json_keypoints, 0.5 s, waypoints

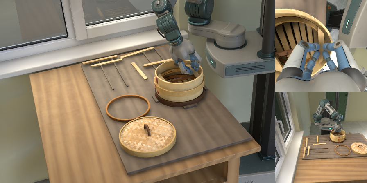R 293 198 129, -40 -8 -91, -78 55 29, 17, tips 0 -18 156, 19 0 156, 0 18 156, -18 0 156. Base. Camera 622 1754 1045, -4 -84 -54, -99 11 -8
{"arm": {"points": [340.4, 208.3, 238.4, 307.1, 187.9, 123.4, 278.0, 208.5, 134.2], "thumb": [0.0, -17.8, 156.1], "index": [18.8, 0.0, 155.8], "middle": [0.0, 18.4, 156.2], "ring": [-18.1, 0.0, 155.9]}, "base": [0.0, 0.0, 0.000]}

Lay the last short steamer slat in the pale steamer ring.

{"arm": {"points": [339.7, 208.2, 228.2, 300.8, 192.3, 115.2, 283.5, 204.5, 121.7], "thumb": [0.0, -15.0, 154.9], "index": [14.0, 0.0, 153.7], "middle": [0.0, 12.5, 153.7], "ring": [-12.3, 0.0, 153.1]}}
